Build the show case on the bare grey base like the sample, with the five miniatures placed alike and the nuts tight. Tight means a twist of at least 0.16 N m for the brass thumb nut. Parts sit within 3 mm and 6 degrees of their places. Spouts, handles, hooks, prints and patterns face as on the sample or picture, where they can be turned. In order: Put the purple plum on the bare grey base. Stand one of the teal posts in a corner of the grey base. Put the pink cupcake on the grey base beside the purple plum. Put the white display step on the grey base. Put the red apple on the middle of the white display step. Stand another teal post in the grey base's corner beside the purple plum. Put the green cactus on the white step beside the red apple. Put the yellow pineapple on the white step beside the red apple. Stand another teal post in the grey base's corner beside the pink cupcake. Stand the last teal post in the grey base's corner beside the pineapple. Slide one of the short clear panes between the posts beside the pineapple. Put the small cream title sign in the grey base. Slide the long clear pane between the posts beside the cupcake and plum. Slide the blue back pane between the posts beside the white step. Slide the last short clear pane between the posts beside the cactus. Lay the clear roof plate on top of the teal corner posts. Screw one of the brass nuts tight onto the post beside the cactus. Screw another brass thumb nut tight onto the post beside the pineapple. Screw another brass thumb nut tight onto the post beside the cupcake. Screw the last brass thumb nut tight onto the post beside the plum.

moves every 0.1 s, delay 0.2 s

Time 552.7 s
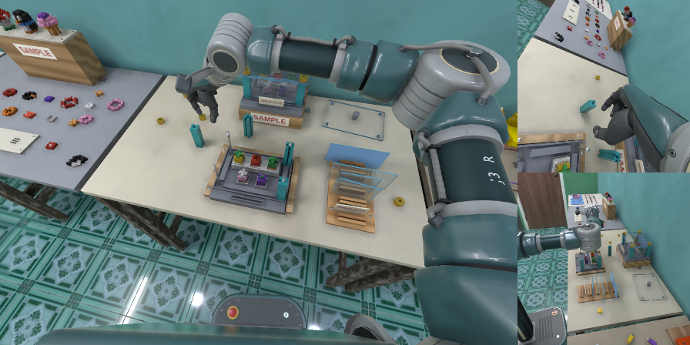C557 R466596357500600500419500559021t515522624i515572625m506543574r490540566l478539560e563547314 E502557

R483505511500481500500e475511504
R484511510501481500500
R487518508501482500500
R492521505500487500500
R497520502500492500500
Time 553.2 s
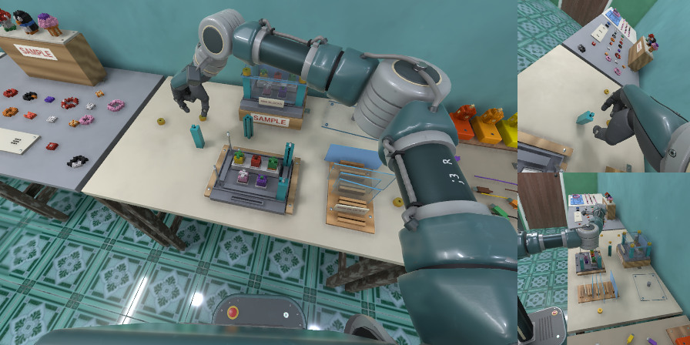C557 R457599363500600500404500527021t515522624i515572625m506543574r490540566l478539560e551554316 E502557

R499512499501496500500
hold
hold
R500500499
hold
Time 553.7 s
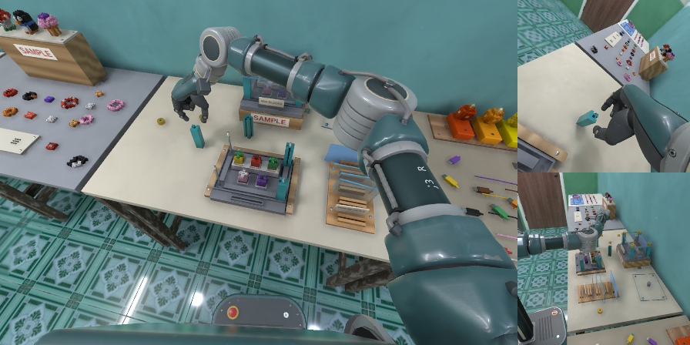C557 R455607365500600500401500513021t515522624i515572625m506543574r490540566l478539560e546560316 E502557

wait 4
R496507496
R493515494
R494520494
R497519497500501500500
R499512498
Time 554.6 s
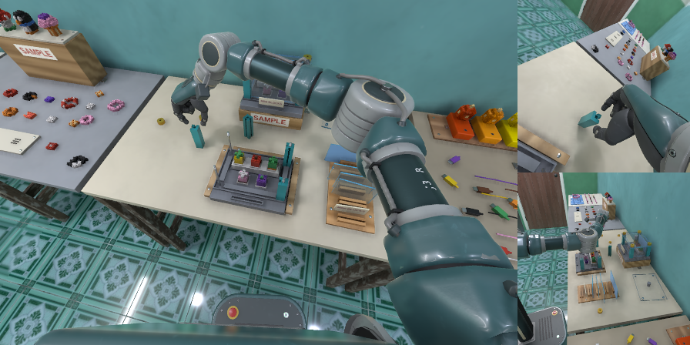C557 R454611364500600500401500514021t515522624i515572625m506543574r490540566l478539560e546562316 E502557

hold
hold
hold
Rt500505500i500495500
hold
Ri500495500
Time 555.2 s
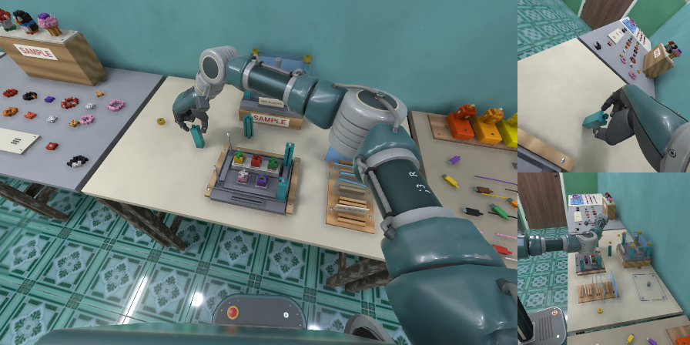C557 R454616363500600500401500514021t515522624i516572625m506543574r490540566l478539560e545565315 E502557

Rt500503500i500495500
Rt500503500i500495500
Rt500503500i500495500
Rt499503500i500494500
Rt500502500i500496499
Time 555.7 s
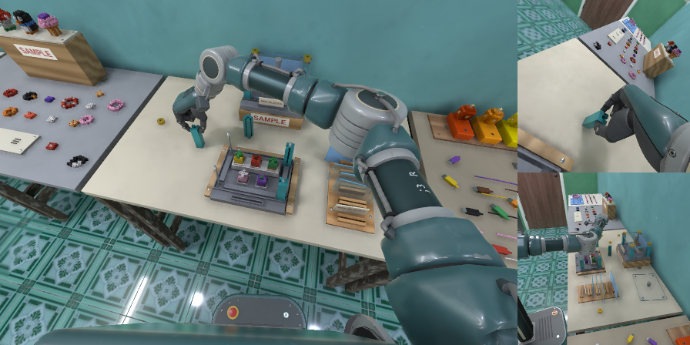C557 R454616363500600500401500514011t515528624i516564626m506543574r490540566l478539560e545565315 E502557

Rt501509497i502490496m500500498r500500498l501501498
Rt502517495i503484494m500500497r500500497
Rt502519494i503483494m500500497l501501497
Rm500500497r500500497
Rm500500497r500500497l500500498
